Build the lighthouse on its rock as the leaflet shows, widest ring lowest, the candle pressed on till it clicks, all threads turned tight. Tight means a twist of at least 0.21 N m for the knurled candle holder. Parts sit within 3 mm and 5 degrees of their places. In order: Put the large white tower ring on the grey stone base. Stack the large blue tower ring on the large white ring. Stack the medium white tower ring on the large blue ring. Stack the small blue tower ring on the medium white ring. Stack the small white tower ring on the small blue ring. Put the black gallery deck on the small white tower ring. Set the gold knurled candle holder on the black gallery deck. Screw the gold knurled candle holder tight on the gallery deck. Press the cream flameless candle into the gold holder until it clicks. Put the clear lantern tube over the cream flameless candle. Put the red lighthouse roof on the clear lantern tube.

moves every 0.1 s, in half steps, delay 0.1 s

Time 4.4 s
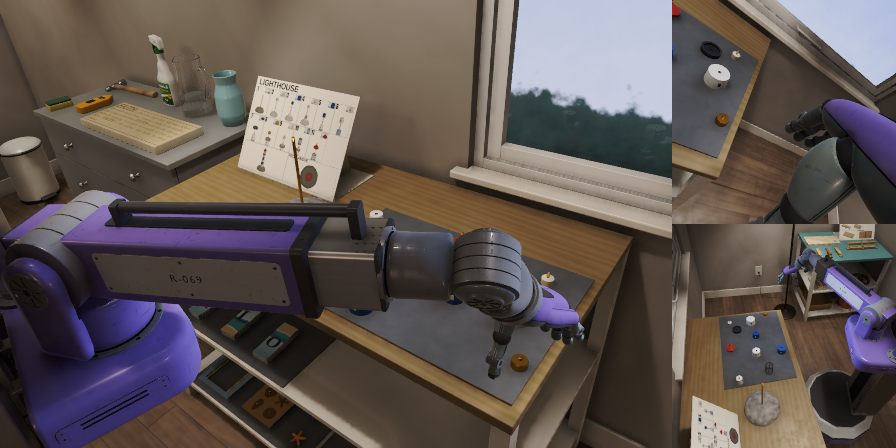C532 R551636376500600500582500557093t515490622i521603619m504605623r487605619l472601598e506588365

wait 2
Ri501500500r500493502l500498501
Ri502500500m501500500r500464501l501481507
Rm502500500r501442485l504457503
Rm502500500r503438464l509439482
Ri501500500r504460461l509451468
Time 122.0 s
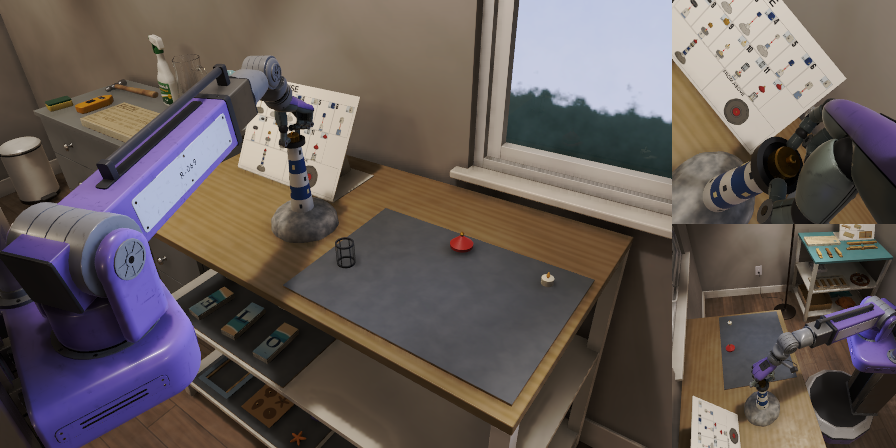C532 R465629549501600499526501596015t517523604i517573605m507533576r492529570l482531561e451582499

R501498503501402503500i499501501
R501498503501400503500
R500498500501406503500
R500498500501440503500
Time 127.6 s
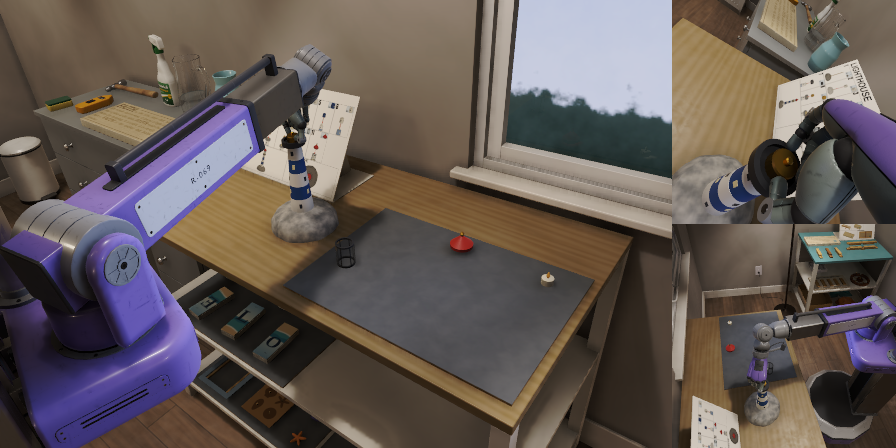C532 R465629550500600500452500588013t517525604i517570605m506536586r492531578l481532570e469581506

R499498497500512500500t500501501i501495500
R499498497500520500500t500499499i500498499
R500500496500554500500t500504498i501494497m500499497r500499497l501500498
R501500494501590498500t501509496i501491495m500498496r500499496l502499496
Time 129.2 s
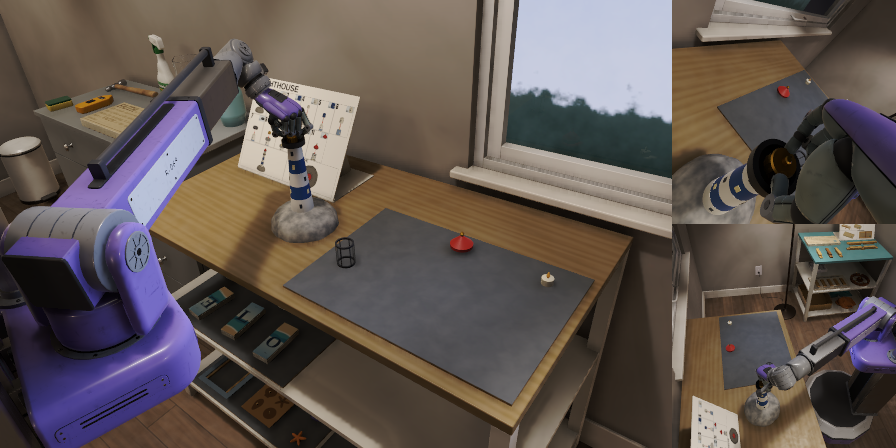C532 R464629549500600501589500455007t517527604i518566605m507532572r492528566l483531557e432581531

hold
hold
R501500498499496502500t502509497i502492497
R501498498499492502500t500503499i500497499m500500501
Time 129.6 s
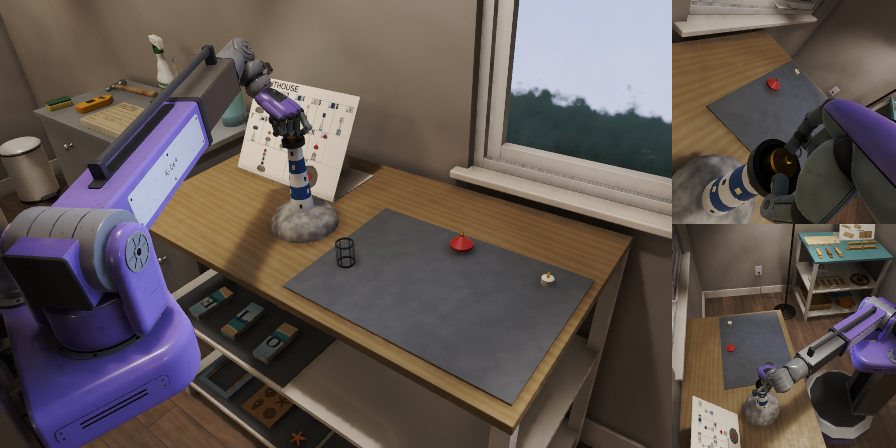C532 R464629549501600501587500451007t517527604i518567605m507533570r492529565l483531557e433581534

R501498498499488502500t499500500i500501500r500499500
R500500500500480500500t499499500
R501500498500452500500
R504498497500420500500t500498500i500500499
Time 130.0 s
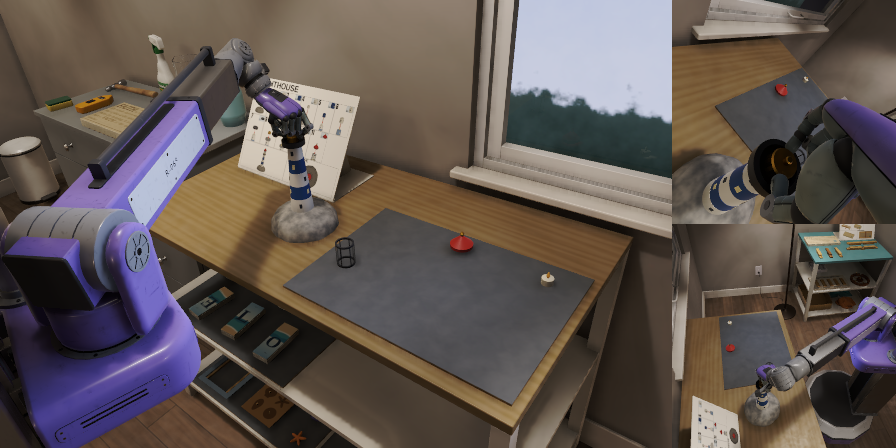C532 R464629549500600500595500469009t517526605i517569605m507533571r492528565l483531557e432581529

R502498496500404500500t500496500i500502500
R502498496501400498500t499495500i499504500
R504498497503400499500
R504498497502402501500t500499500m500500503r500501502l500500502
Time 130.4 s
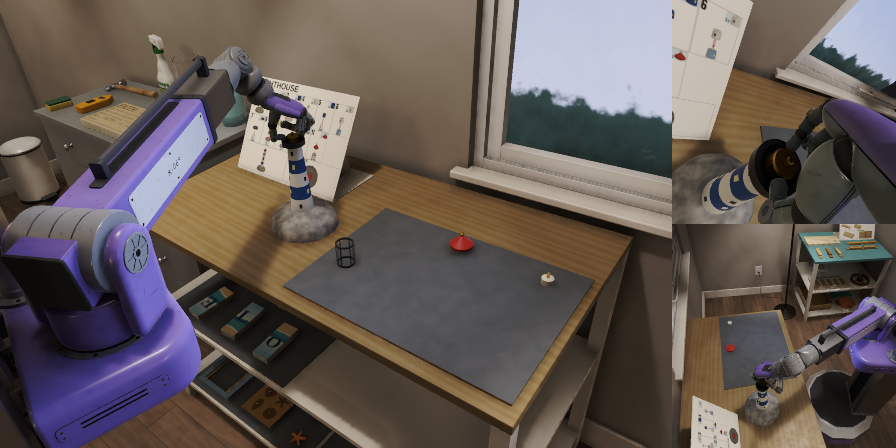C532 R465629549500600499592500539016t516522605i517572605m507533571r492528565l483531557e434582511

R504498497502402501500m500502508r500500503l500499505
R503498499502400501500m500502509r499502507l499501509
R503498499502402501500m500503509r499501506l499501506
R503498499504402502500m500502507l500501503
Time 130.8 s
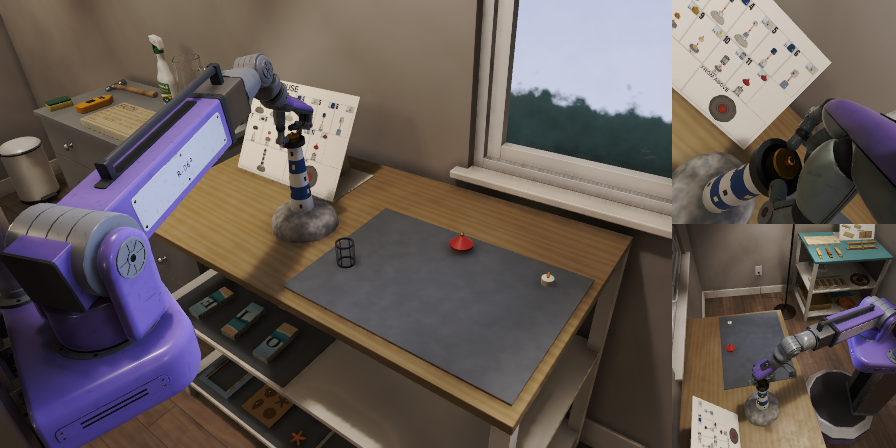C532 R465629549500600498544501590017t516522605i517573605m507535580r492529572l482531564e447582500

R503498499504400502500m500501505r500501503l500501502
R502496501502400501500m500500502r500501503l500501502
R501496503501402503500m500500501l500501502
R500498500501406503500m500500502r500501503l500500504
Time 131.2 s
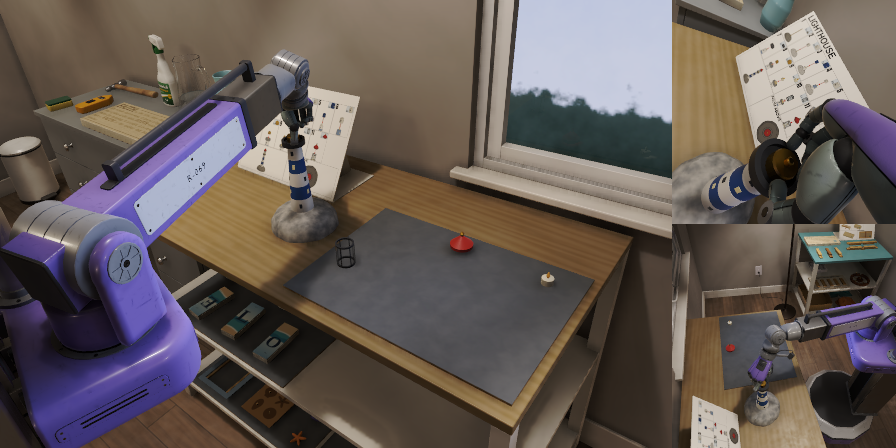C532 R465629550502600499482501598017t516522605i517573605m507535584r492530575l482532566e459581501

R501498498501440503500l500500504
Rm500501502
hold
hold
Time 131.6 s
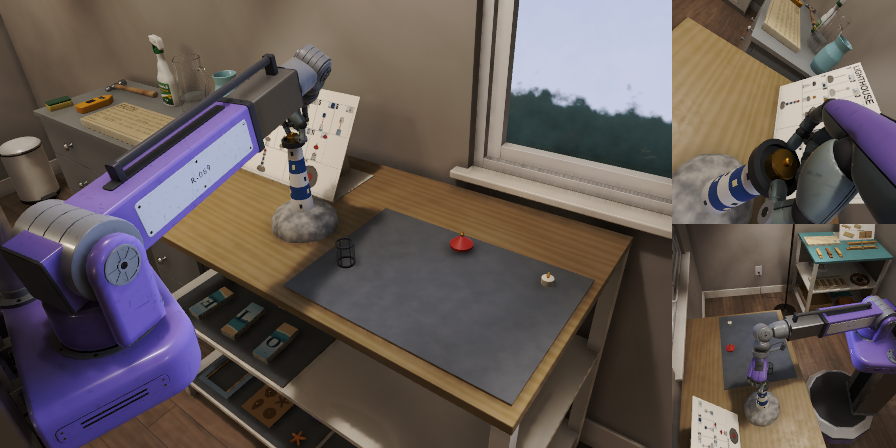C532 R465629550501600500449500586018t516522605i517573605m507536586r492531578l482532570e469581506

R501498498499504502500t501502499i500498500l500500501
R501498498500508500500t501505499i501495500
R500498496500508500500
R500498496502510501500t501504500i501495500
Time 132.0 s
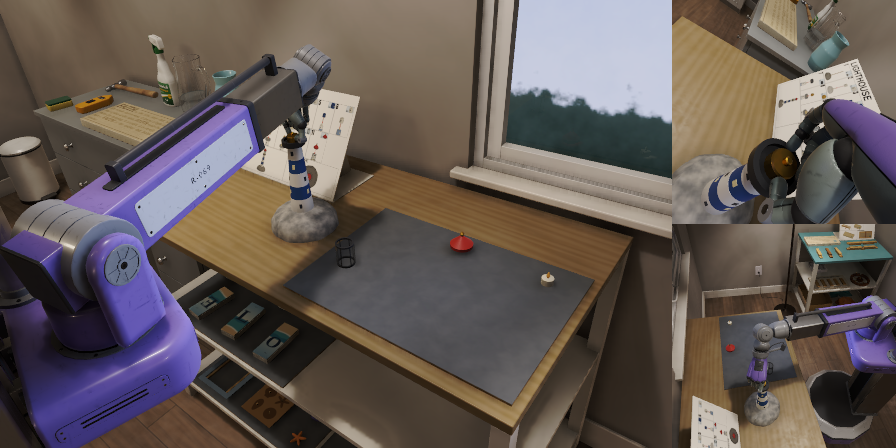C532 R465629550500600500452500588013t517525604i517570605m507536587r492531578l482532570e469581506

R499498497502512501500i500495500
R499498497500520500500t500499500i500498499
R500500496498554499500t500504498i501494497m500499497r500500497l501500498
R501500494500592500500t501509497i502490495m500498496r500499496l502499496
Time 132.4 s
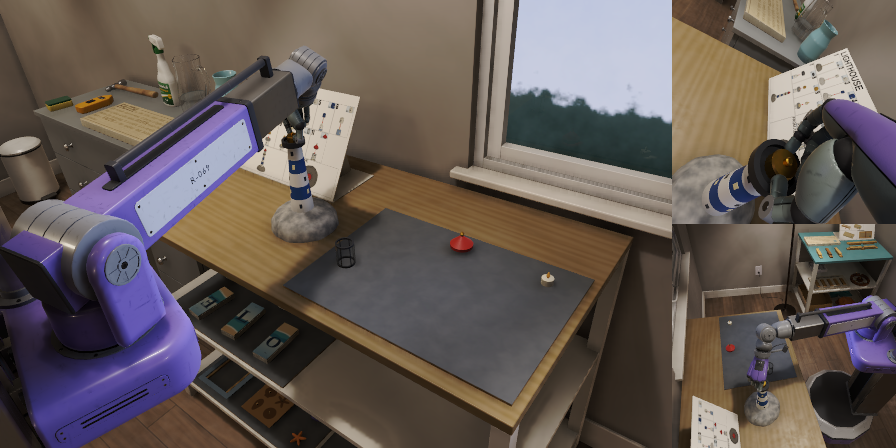C532 R465629550500600499472501596011t517526604i518567605m507536586r492531578l482532570e464581503

R499498493501610498500t501510497i502490495m500498496r500499496
R499498493501614498500t502511496i502488495m500498496r500499496l502499496
R497498494501612498500t502511496m500498496r500499496l502499496
R497498494501612498500m500499496r500499496
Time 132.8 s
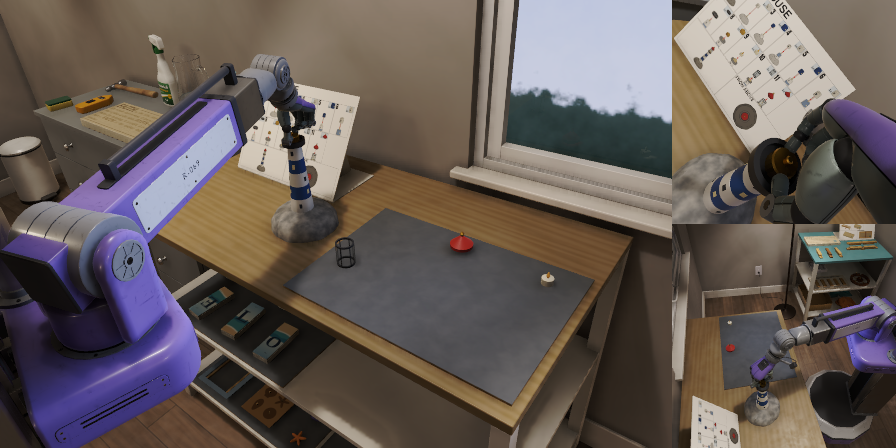C532 R465629549498600499551501586008t517527604i518567605m507534581r492530573l483531565e446582500

R496498495500614496500m500499496r500499496l501499496
R497498496499616497500m500499496r500499496
R496498498499614497500m500499496r500499496l500500497
R496500498499614497500m500499496r500499496
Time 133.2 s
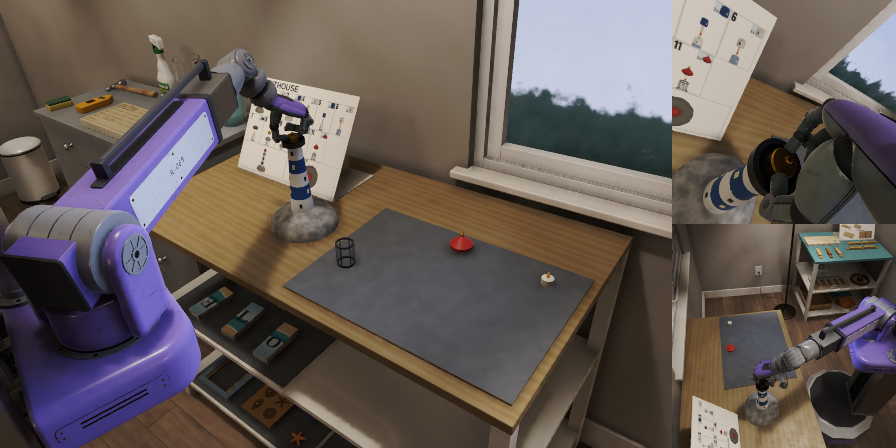C532 R465629549499600500595501530007t518527604i518567605m507533577r492529570l484530561e435581510

R496500498498614499500t501511495m500499496r500499496l500501498
R496500498498604499500
R498500499496568498500m500500497r500500497l500501499
hold
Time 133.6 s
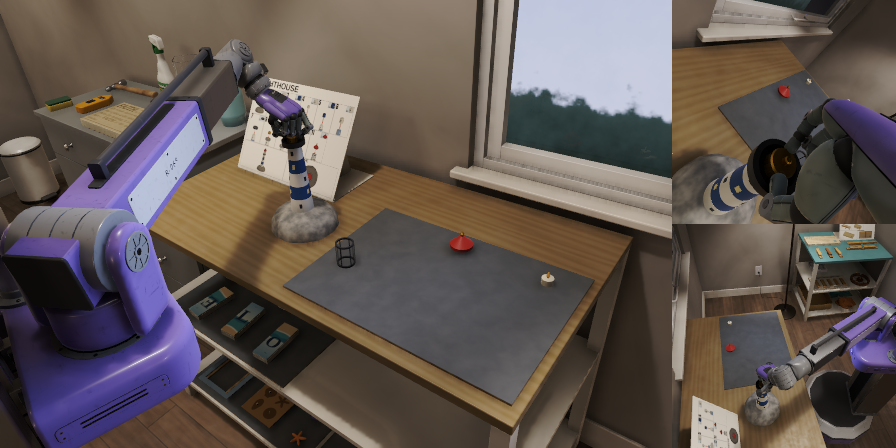C532 R464629549501600501588500452007t517527605i518566605m507532572r492528566l483531558e433581533

hold
R501500498499500502500
Rm500501499r499501498l501500500
hold
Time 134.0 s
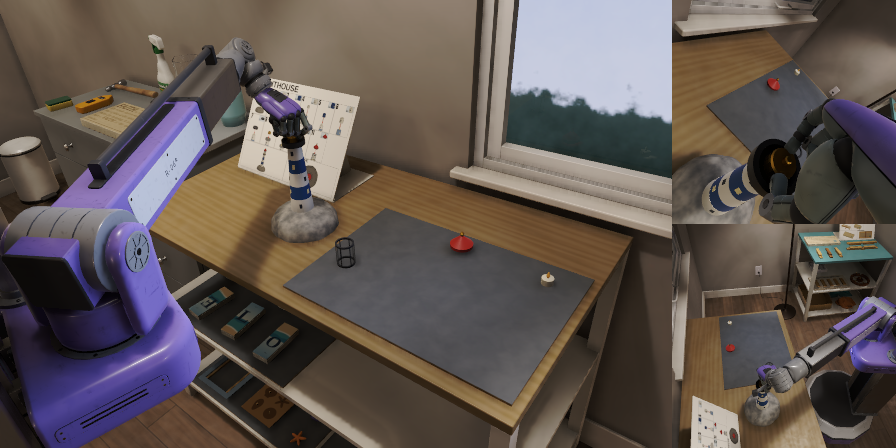C532 R464629549500600500587500451007t518527605i518566605m507532570r492528565l483531557e433581534

Rt500509496i501491496
R501498498500496500500t500503499i500497499m500499500r500499500l500500501
R501498498500492500500t500499500i500501500m500499501
R501498498500488500500
R501500498500482500500t500498500i500501500
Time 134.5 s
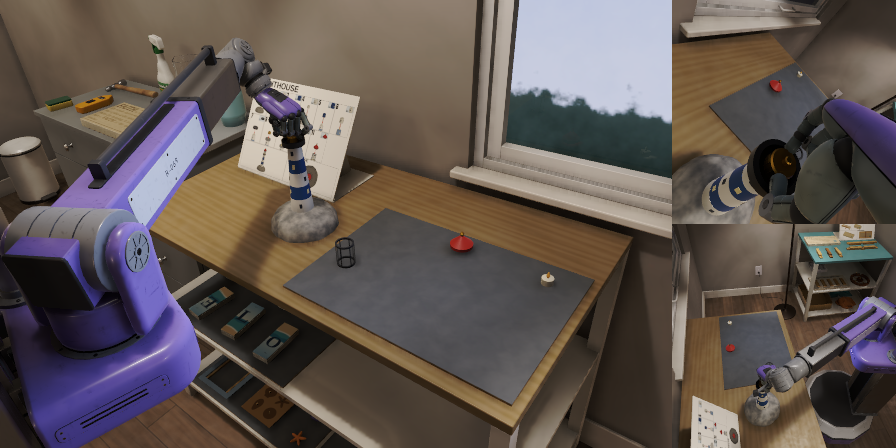C532 R464629549500600500589500455009t518526605i517568605m507532571r492528565l483531557e433581533

R501500498500452500500
R502498496500420500500t500496500i500503500
R502498496500404500500t499496500i500504500
R502498496500402500500t499497500
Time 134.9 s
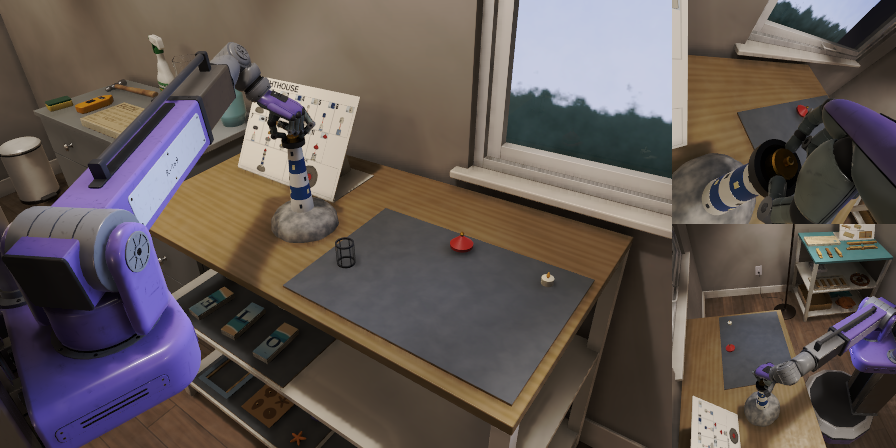C532 R465629549500600499600500503014t518523605i517571605m507532571r492528565l483531557e432581520

R502498496502400501500t499500500m500501507r500502505l500501504
R504498497502400501500m500502508
R503498499502402501500m500502509r500501505l500501505
R503498499502402501500m500502507r500500503l500499506
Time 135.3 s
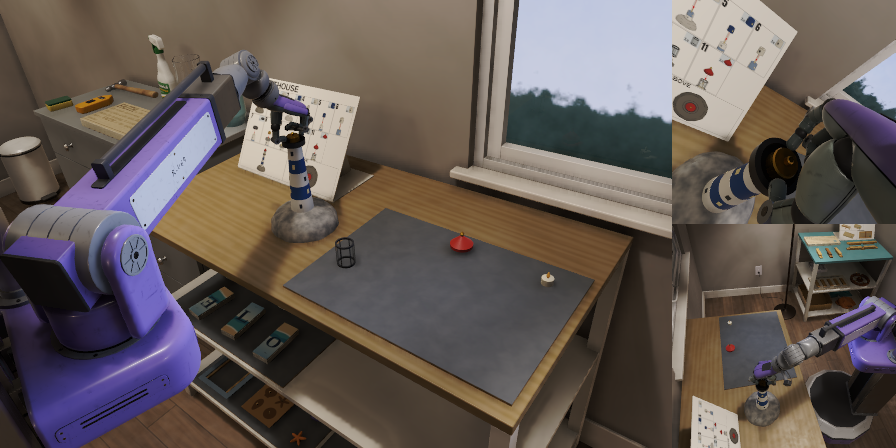C532 R465629549500600498573501568016t517522605i517573605m507533578r492529570l482532561e439582504

R503498499504400502500i499500500r499501503l500500504
R503498499504400502500r499501503l500500504
R503498499504402502500
R502498501502402501500r500500501
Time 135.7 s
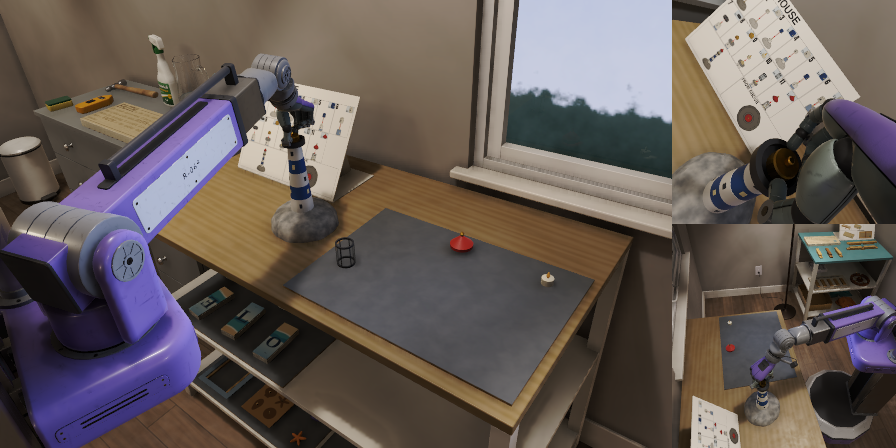C532 R465629549501600499510501600016t517523605i517573605m507534583r491530574l482531566e455582499

R502498501501400503500
R500498500501406503500
R500498500501440503500
R501498498501478503500r500500501l500500501
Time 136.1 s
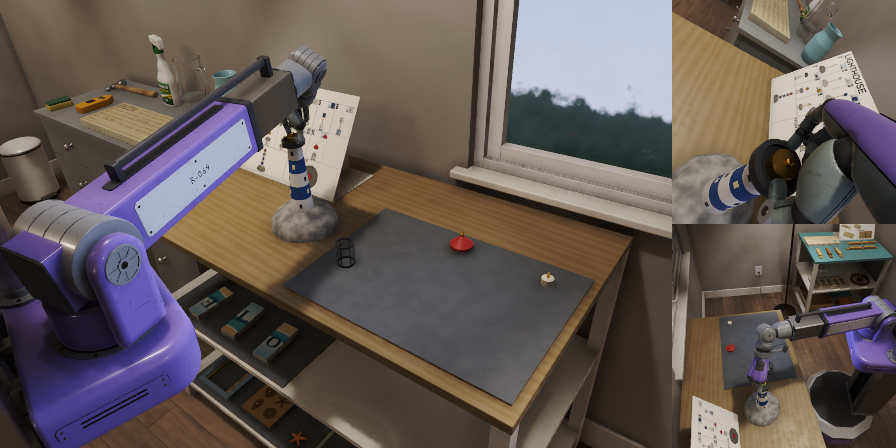C532 R465629550501600500453501588016t517523605i517573605m507534583r492530575l482531566e467581505

Rm499501502r500501502l500501502
hold
Rt500502499i500498500m499502504r500501502l500501504
R501496498500504500500t501505499i501495500
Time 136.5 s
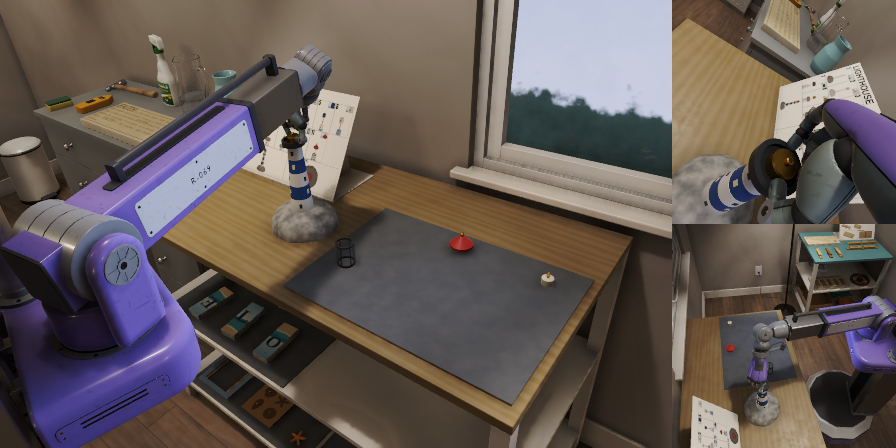C532 R465629550500600500449500586016t517523605i517573605m506535584r492531576l482532568e470582506

R502496496500508500500m500501502
R500496496500508500500t501504500i501495500
R499498497500510500500i500495499
R499498497500512500500t500501500i499500500
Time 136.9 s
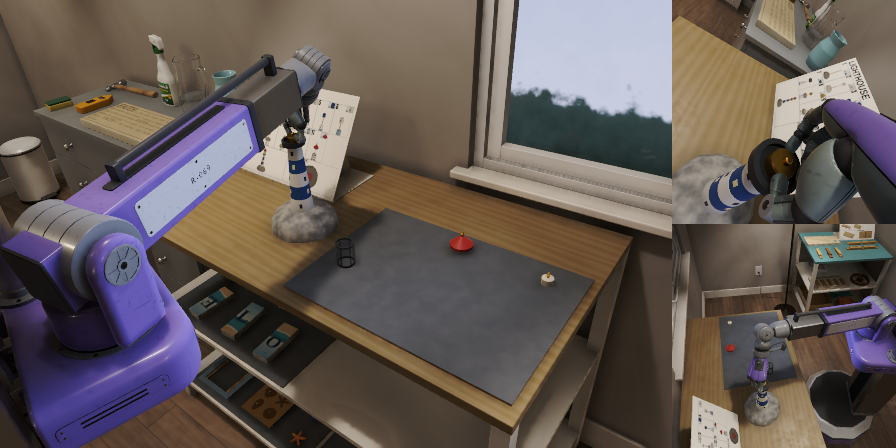C532 R465629550500600500453500589010t517527604i518569606m506536586r492531578l482532571e469581506

R500498496500520500500t500502499i500496498m500500499r500500499l501500499
R500500496500554500500t501506497i502492496m500498496r500499496l501499497
R500500496500590500500t501509496i502488494l502499496
R499498493500610500500i502489495m500498496r500499496l502499496
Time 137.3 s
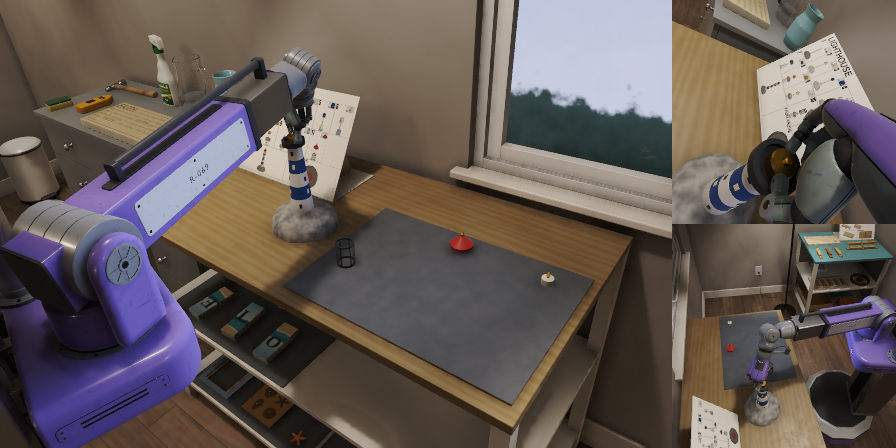C532 R466629550500600499481501598009t517527604i518567605m506535584r492531576l482532569e464581503

R499498493501614498500t501511496i502488495m501498496r500499496l502500496
R498498495501614498500m501499496r500499496l501499496
R498498495501614498500m500499496r500499496l501499496
R497500496499614497500i502489496m500499496r500499496l501499496
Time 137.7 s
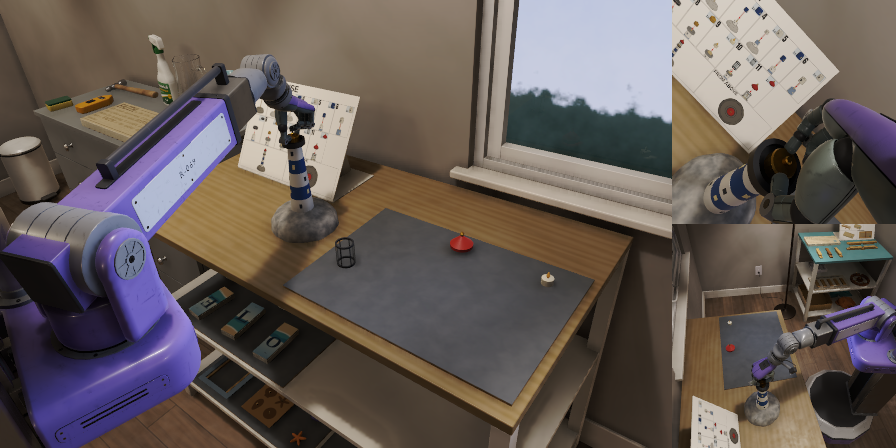C532 R465629549498600500559501581007t517528604i518566604m507533580r492530572l483531563e446581500

R497500496499614497500t501511495m500499496r500499496l501500497
R497500496499616497500m500499496r500499496l501500498
R497500496497616496500m500499496r500499496l500501498
R498500499496616498500
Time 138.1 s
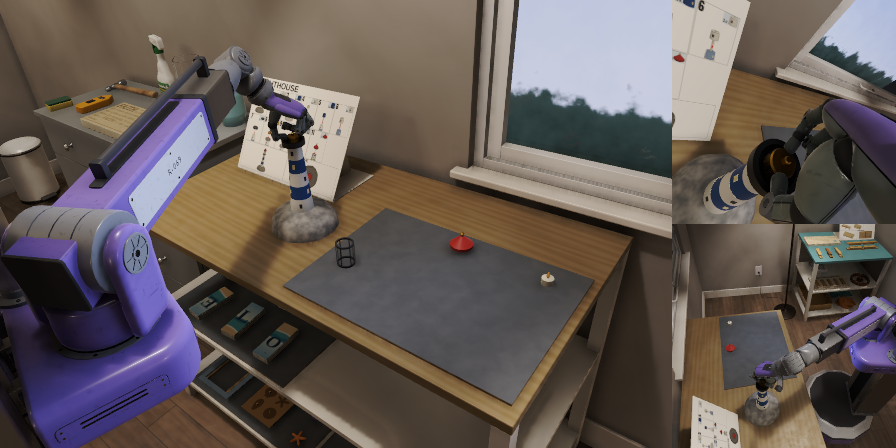C532 R465629549499600501599501510007t518528604i519566605m507532575r492528568l484530559e433581514

R498500499498606499500m500500497r500500497l500501499
R498500499498566499500
R501500498496528500500
R502500496497506501500m500501498r499500497l500500499
